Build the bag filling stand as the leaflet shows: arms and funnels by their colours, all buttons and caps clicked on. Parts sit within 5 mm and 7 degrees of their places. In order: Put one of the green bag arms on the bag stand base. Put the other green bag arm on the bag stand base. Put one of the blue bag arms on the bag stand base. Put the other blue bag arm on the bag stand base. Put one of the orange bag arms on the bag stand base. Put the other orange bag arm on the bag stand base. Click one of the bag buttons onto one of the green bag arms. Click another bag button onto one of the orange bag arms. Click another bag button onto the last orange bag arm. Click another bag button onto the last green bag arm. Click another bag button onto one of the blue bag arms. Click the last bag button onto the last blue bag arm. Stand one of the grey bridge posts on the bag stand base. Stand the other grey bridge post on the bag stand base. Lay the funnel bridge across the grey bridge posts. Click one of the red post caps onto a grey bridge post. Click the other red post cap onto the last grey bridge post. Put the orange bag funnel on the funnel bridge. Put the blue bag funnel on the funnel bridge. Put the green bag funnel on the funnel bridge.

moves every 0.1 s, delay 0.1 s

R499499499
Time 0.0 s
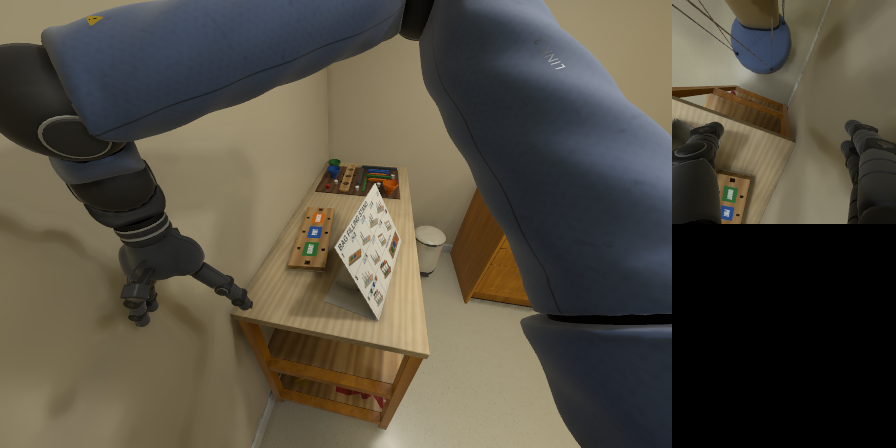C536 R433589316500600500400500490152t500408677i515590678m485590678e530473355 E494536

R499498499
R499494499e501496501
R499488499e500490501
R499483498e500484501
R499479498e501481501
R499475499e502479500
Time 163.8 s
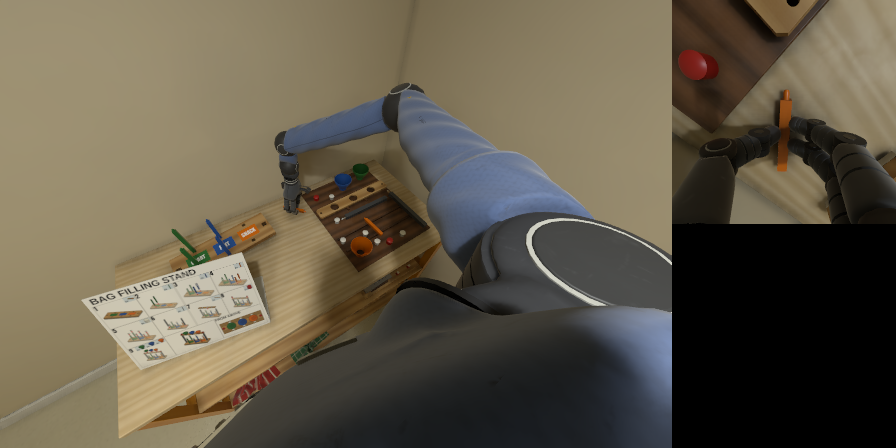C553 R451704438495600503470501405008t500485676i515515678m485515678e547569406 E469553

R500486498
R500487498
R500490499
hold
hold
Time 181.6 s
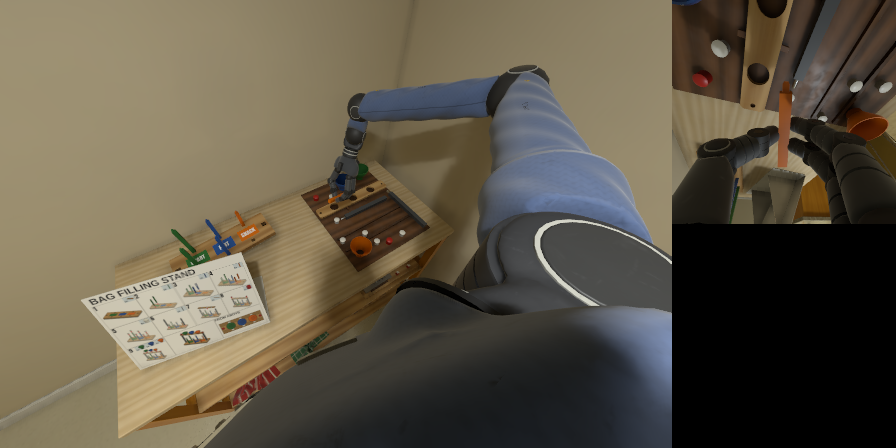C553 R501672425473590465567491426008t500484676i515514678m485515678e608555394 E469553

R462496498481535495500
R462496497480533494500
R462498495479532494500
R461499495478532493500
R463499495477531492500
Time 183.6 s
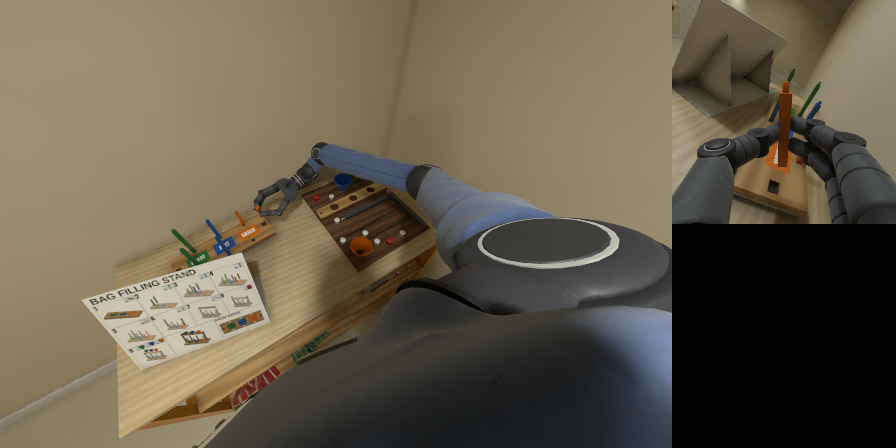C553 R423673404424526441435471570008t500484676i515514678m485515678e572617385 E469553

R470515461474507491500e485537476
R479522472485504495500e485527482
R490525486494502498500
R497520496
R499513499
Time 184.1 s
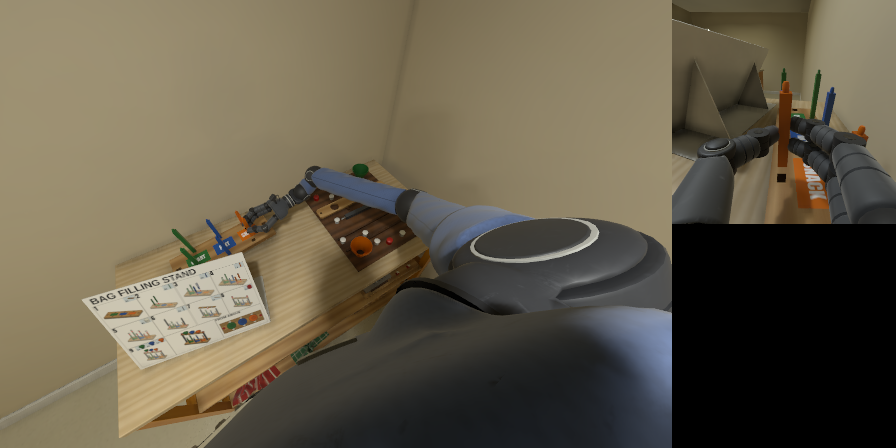C553 R412683391421516441440503580008t500484676i515514678m485515678e565634375 E469553

R500507499
R500503498
hold
hold
hold
hold
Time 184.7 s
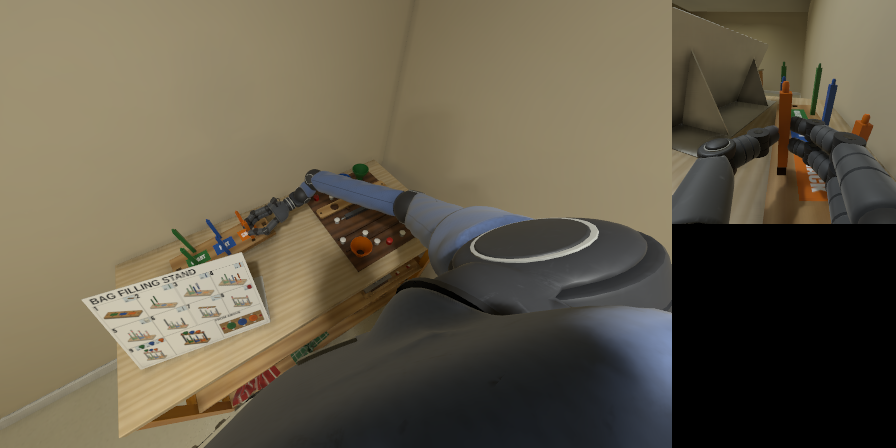C553 R412686391421516441441503580008t500484676i515514678m485515678e564635375 E469553

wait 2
R500500498
R500502498
R499503498
R499503498500501500500
R499503498
R500503498
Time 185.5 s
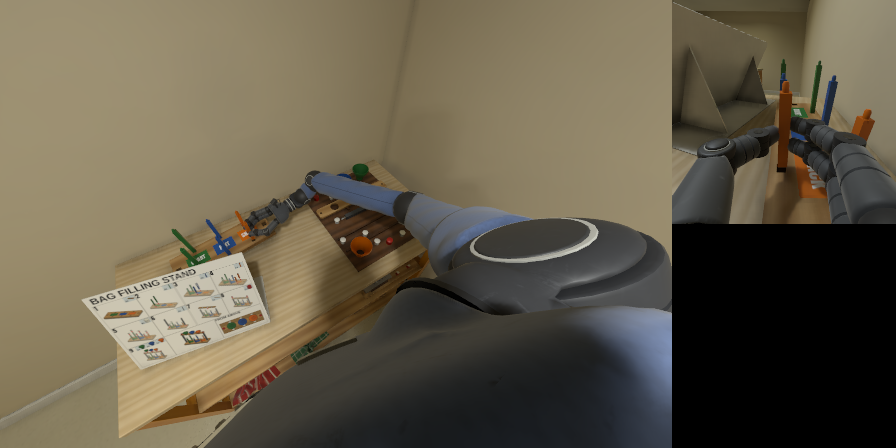C553 R412688391421516442441503581008t500484676i515514678m485515678e563635374 E469553

R499503498
R499504498
R500504498
R500504498
R500504498
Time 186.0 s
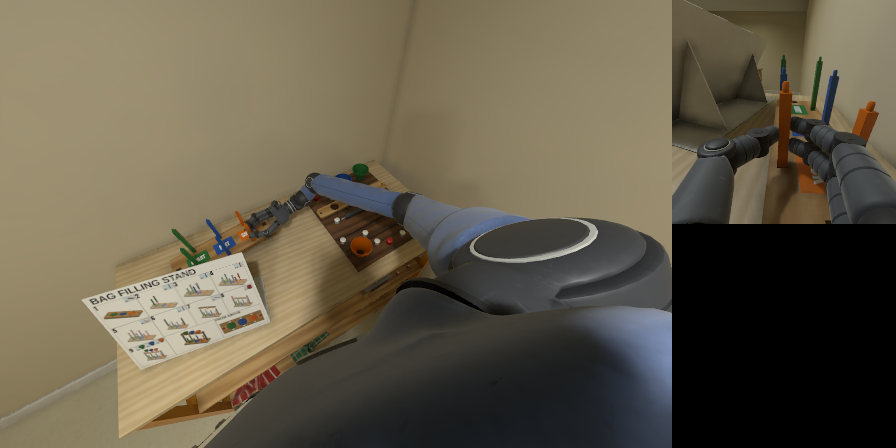C553 R412691391420516442441503581008t500484676i515514678m485515678e563636374 E469553

R500504499
R500504499
R499503498
R500504498
R500504499
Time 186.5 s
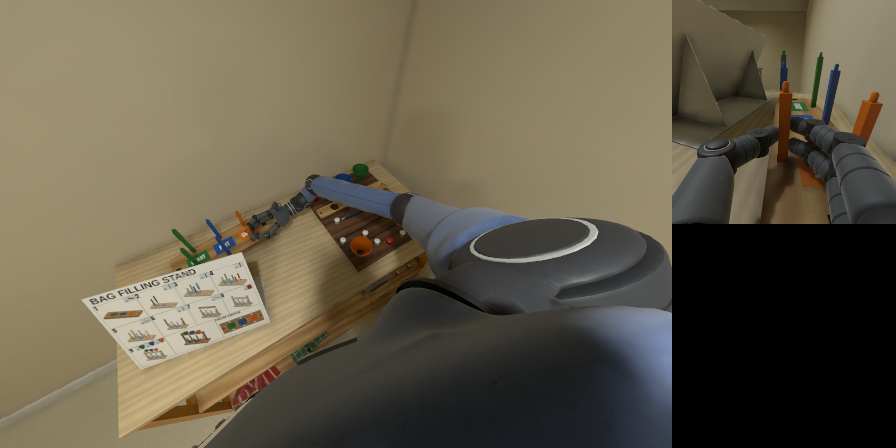C553 R412693391420516442441503581008t500484676i515514678m485515678e561636374 E469553

R500504499
R500503498
R500502498
R500498499
hold
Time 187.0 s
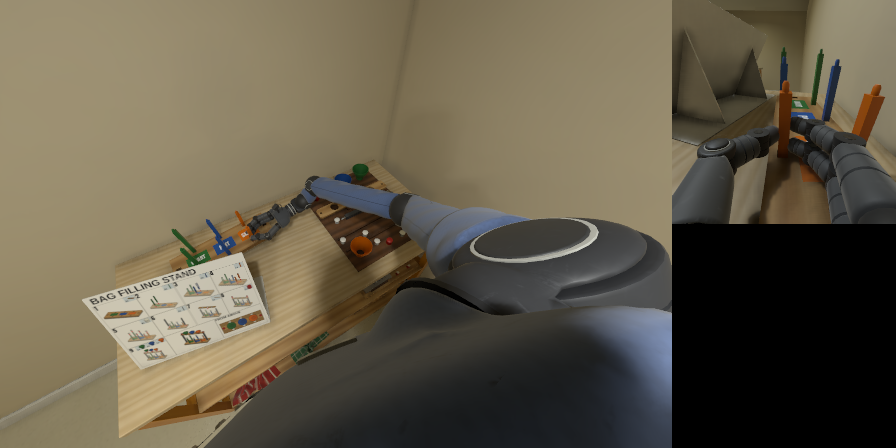C553 R412695391420516442441503581008t500484676i515514678m485515678e560637374 E469553

hold
R499499498
hold
hold
Rt500514494i500489496m500488495
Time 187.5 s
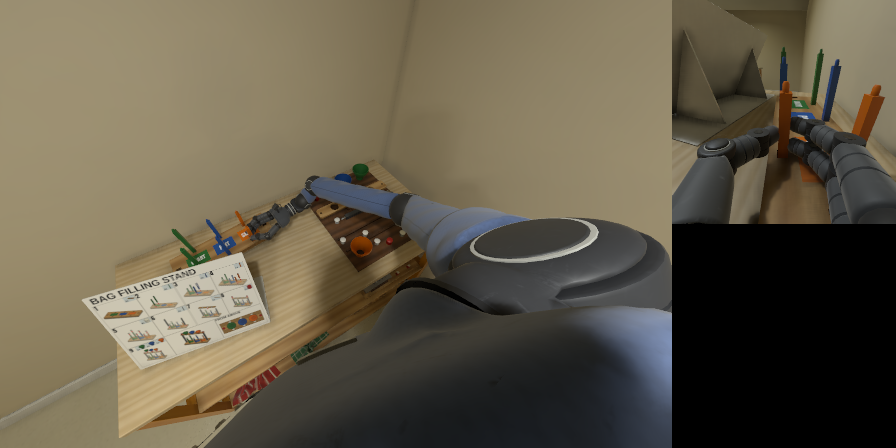C553 R412695391420516442441503581008t500484676i515514678m485515678e560637374 E469553

R500498498t500506498i500495498m500494498
Rt500499500i500501500m500501500
Rt500498500i500502500m500502500
Rt500498500i500502500m500503500
hold
Ri500501500
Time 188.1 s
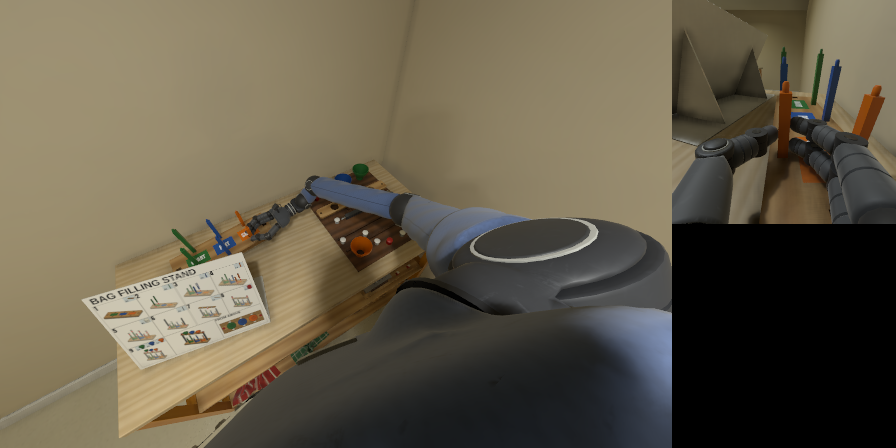C553 R412695391420516442441503581013t500481676i515517678m485517678e561637373 E469553

Ri500502500m500501500
Rt500499500i500502500
Ri500502500m500501500
Rt500499500
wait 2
R509496506t500498500i500502500m500502500
R519493515501500500500t500495500i500504500m500505500
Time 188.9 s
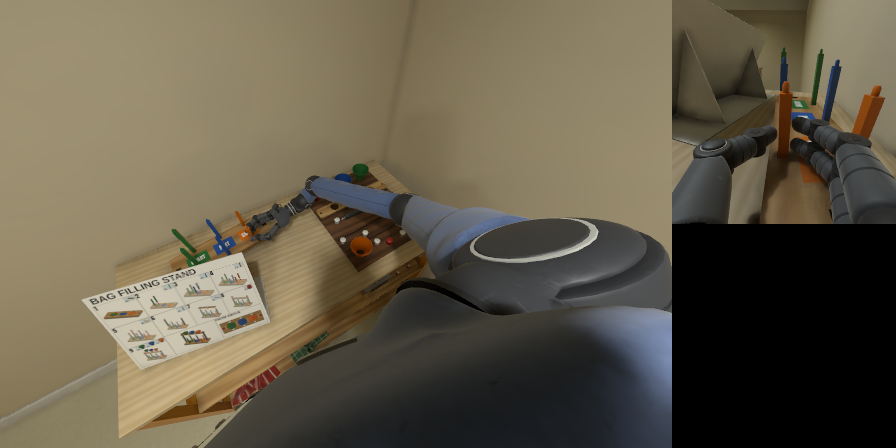C553 R412695391421516441441503581017t500480676i515519678m485519678e561637373 E469553

R530487528505499499500t500494500i500506500m500506500
R535482536510498498500
R538476543517497496500
R539475542524495495500
R546477536527493494500
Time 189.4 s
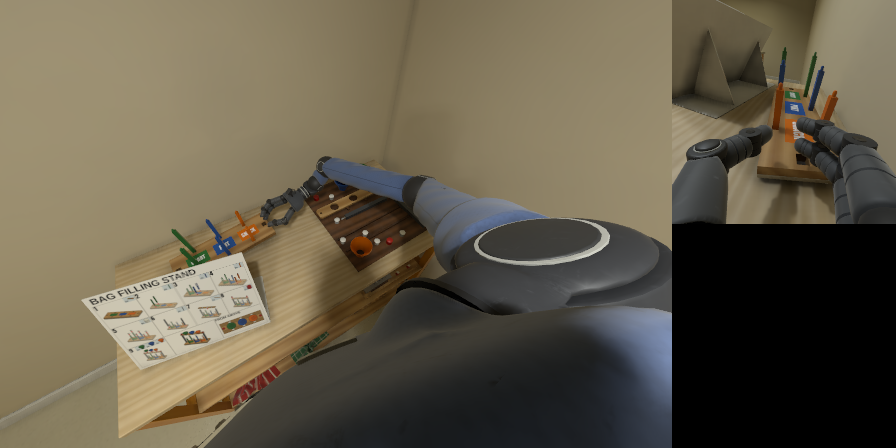C553 R430687409423530444439490578029t500473676i515525678m485525678e570625381 E469553

R552482527527491493500e535450519
R558486518527490492500e539452514
R561489512527489492500e540457509
R562493507526487491500e539460504
R562495503525486490500
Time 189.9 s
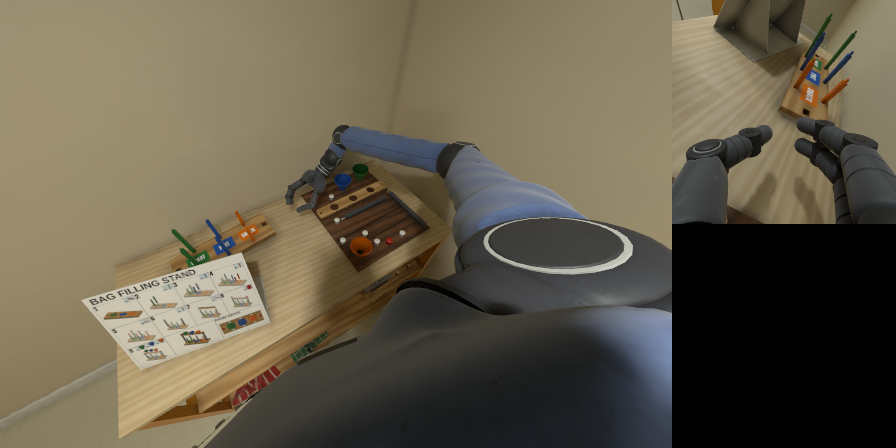C553 R460681421438565456424465555030t500473676i515526678m485526678e592600389 E469553

R562496500523485489500
R562497497522484489500
R562498494522483488500
R561498490521482487500
R560499484519481486500
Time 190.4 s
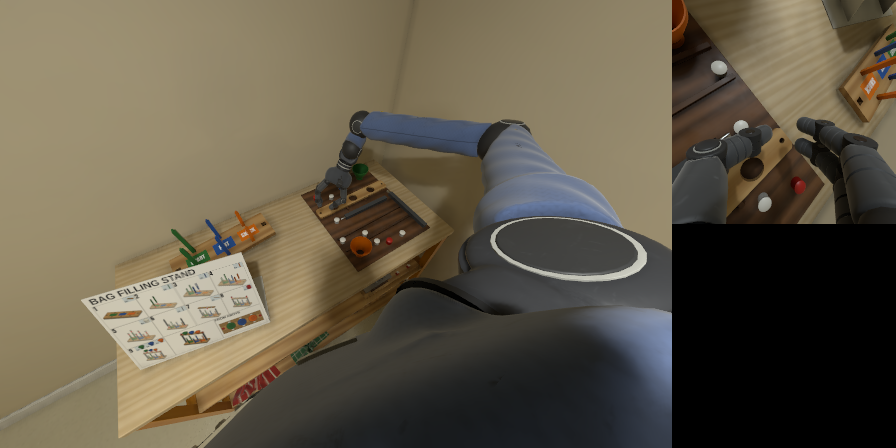C553 R494680421464590475407466515030t500473676i515526678m485525678e613582386 E469553

R558500478518481485500
R555502470516481485500
R551504463514482484500e523486488
R546508460511485487500
R539513462507489490500
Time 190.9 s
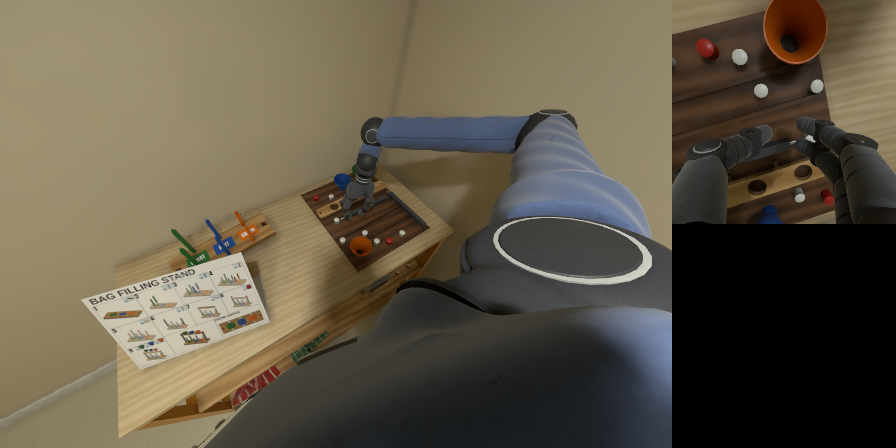C553 R525682408493600497403493475030t500473676i515526678m485526678e628572379 E469553

R526520474503494494500
R512523487501498497500
R503519495
R500512497
R499505498
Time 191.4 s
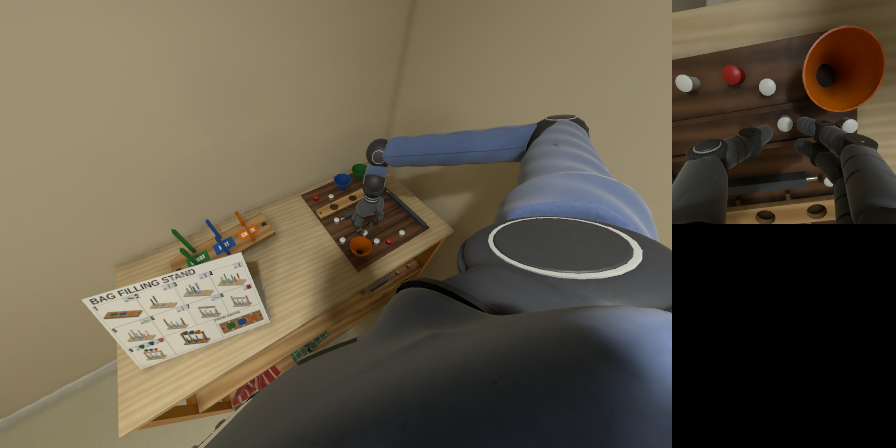C553 R535692399501600501405501468030t500473676i515526678m485526678e633573375 E469553

R500502498
hold
hold
R499499499
hold
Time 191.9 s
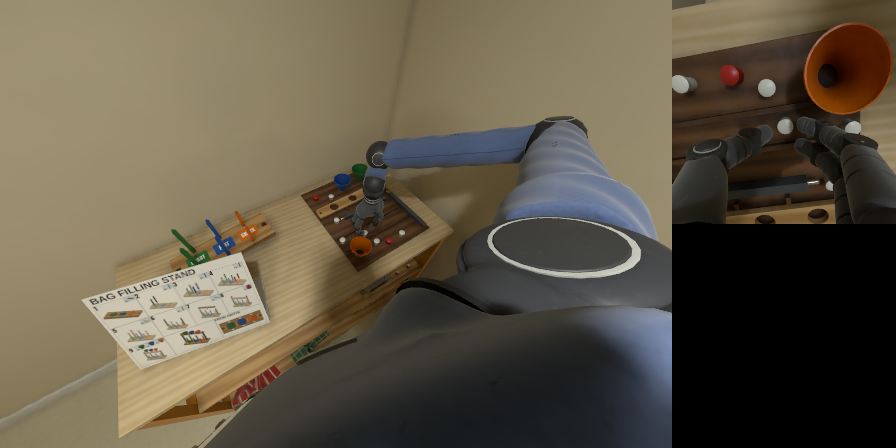C553 R535694399501600501405501468030t500473676i515526678m485526678e633574375 E469553

hold
hold
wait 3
R500507500
R501516501
R500520500
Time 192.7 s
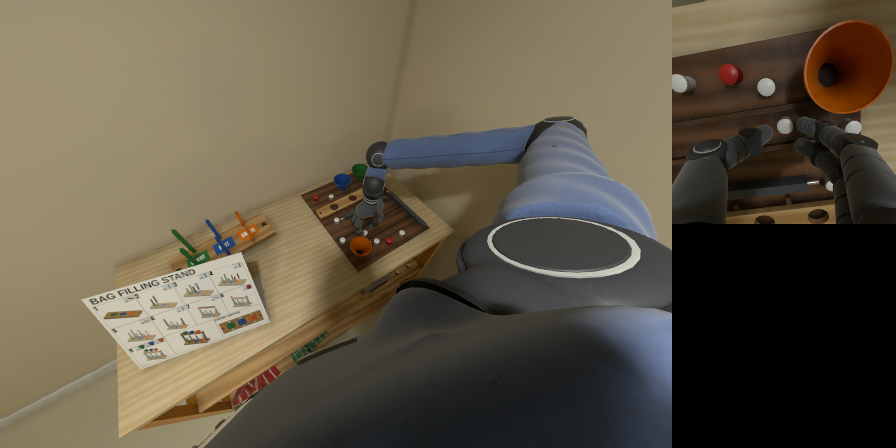C553 R535695400501600501405501468030t500473676i515526678m485526678e632575375 E469553

R500517500
R499510499
hold
hold
Rt500503500i500496500m500496500
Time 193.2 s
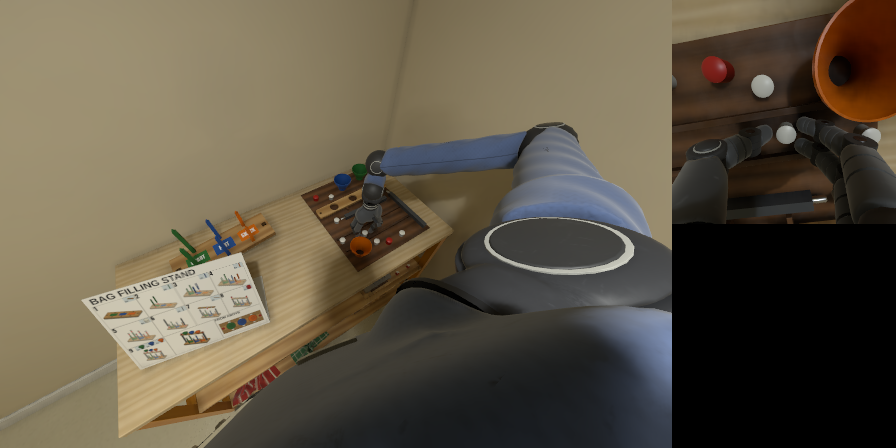C553 R535703400501600501405501468030t500473676i515526678m485526678e631578375 E469553

Rt500504500i500495500m500495500
Rt500504500i500495500
Rt500504500i500495500m500495500
Rt500504500i500495500m500495500
Rt500504500i500495500m500495500
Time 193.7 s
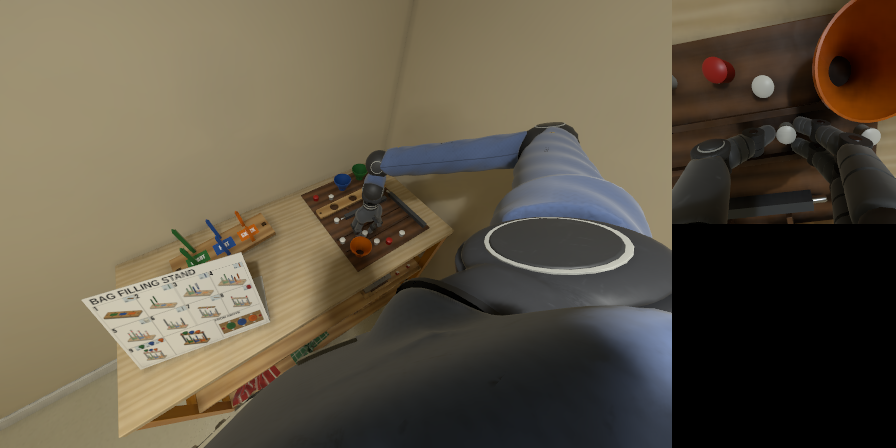C553 R535703400501600501405501468020t500478676i515520678m485520678e631578375 E469553

Rt500499500i500499500m500499500
Rt500508497i500493497m500494498
Rt500517493i500487495m500488495
Rt500524489i500482492m500483492
Rm500483493
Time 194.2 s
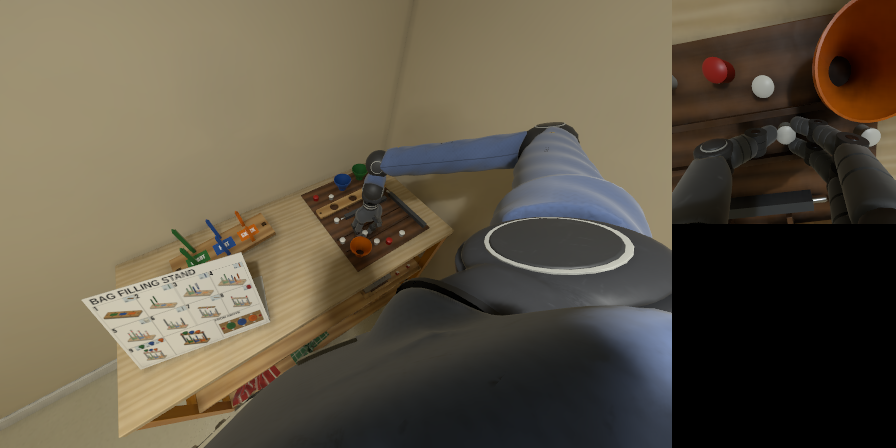C553 R535703400501600501405501468014t500481676i515517678m485517678e631578375 E469553

Ri500481492m500483493
hold
hold
R499486499
R496472499e502488502
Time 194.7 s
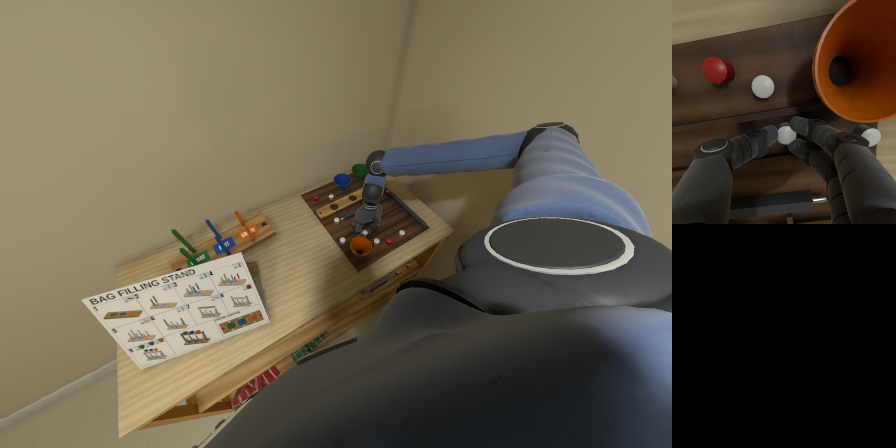C553 R535702400501600501405501468012t500482675i515517678m485516677e631578375 E469553

R483462498499499502500
R466460498497498503500
R450469497496497504500
R439479496495496504500
R436485494495496504500
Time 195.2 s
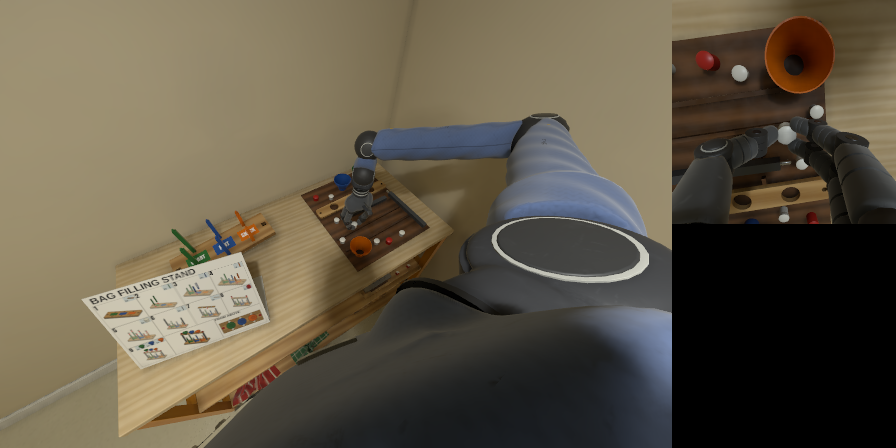C553 R519685400496600497407495465012t500482675i515517678m485516677e626575380 E469553

R435485494496495505500e458510522
R437484493497495505500e456507521
R437482491497495504500
R437481489497495504500
R437481489497495503500
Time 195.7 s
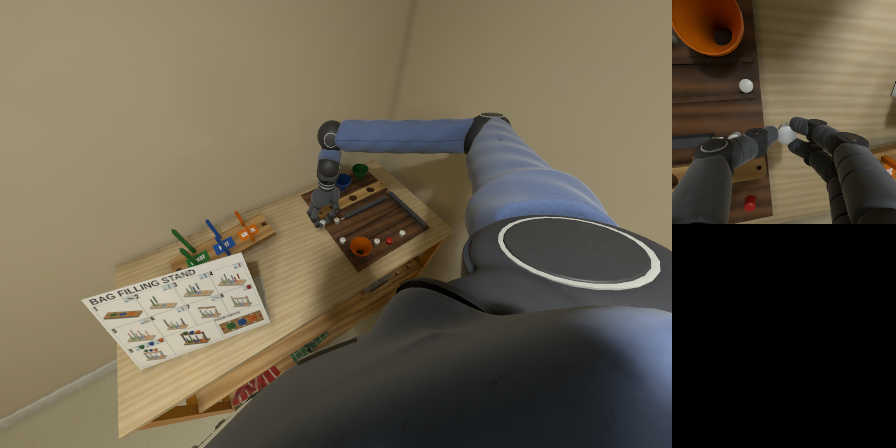C553 R485678396489599489411485457012t500482675i515516678m485516677e602581392 E469553

R438481488497494503500
R439480487497494503500e447500515
R439478486498494502500
R439477485499494502500e445494512
R440477483499494501500e443488511
